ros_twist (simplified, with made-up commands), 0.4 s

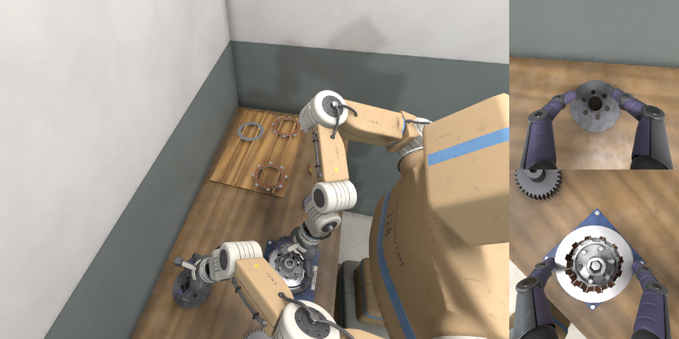R 341 17 81, 27 22 -94, 64 -77 0, 116, tips 0 -67 147, 0 66 147. L 639 105 86, 64 1 -77, 2 -100 0, 54, tips 0 36 146, 0 -35 147. Base. Camera 360 302 896, 14 -60 -79, -99 -16 -5

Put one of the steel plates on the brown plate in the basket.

right_twist: {linear: {x: 0.003, y: -0.005, z: -0.003}, angular: {x: 0.00, y: 0.00, z: 0.00}}
right_gripper: {position: 0.102}
right_thumb: {thumb_x: 0.000, thumb_y: 0.000, thumb_z: 0.000}
right_index: {index_x: 0.000, index_y: 0.000, index_z: 0.000}
left_twist: {linear: {x: 0.000, y: 0.000, z: 0.000}, angular: {x: 0.00, y: 0.00, z: 0.00}}
left_gripper: {position: 0.054}
left_thumb: {thumb_x: 0.000, thumb_y: 0.000, thumb_z: 0.000}
left_index: {index_x: 0.000, index_y: 0.000, index_z: 0.000}
cmd_vel: {linear: {x: 0.000, y: 0.000}, angular: {z: 0.000}}
